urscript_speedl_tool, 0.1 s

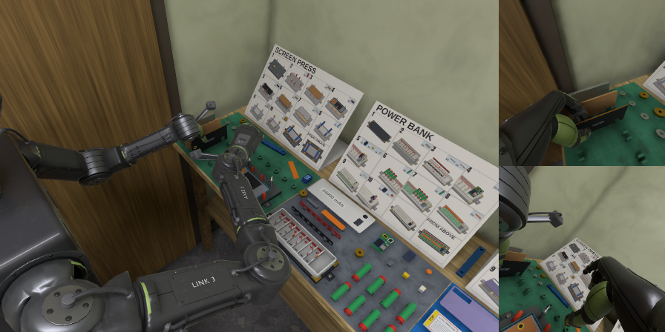R 5 691 771, 21 78 59, 25 -62 74, 58, tips 15 -3 124, 14 97 125, 6 43 74, -10 41 66, -22 39 60. L -159 797 915, 37 88 29, 62 0 -78, 14, tips 15 -32 125, 23 -62 126, 7 -61 125, -10 -40 66, -22 -39 60. Base. Camera 862, 1 72 70, 100 -1 0

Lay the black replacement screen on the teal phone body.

speedl(in_tool([-0.002, 0.040, -0.019, -0.51, 0.14, -0.44]), a=5) # right
rq_move(101) # right
set_thumb([0.000, 0.000, 0.000]) # right
set_index([0.000, 0.000, 0.000]) # right
set_middle([0.000, 0.000, 0.000]) # right
set_ring([0.000, 0.000, 0.000]) # right
set_little([0.000, 0.000, 0.000]) # right
speedl(in_tool([0.000, 0.000, 0.000, 0.00, 0.00, 0.00]), a=5) # left
rq_move(217) # left
set_thumb([0.000, 0.000, 0.000]) # left
set_index([0.000, 0.000, 0.000]) # left
set_middle([0.000, 0.000, 0.000]) # left
set_ring([0.000, 0.000, 0.000]) # left
set_little([0.000, 0.000, 0.000]) # left
set_base([0.000, 0.000, 0.00])
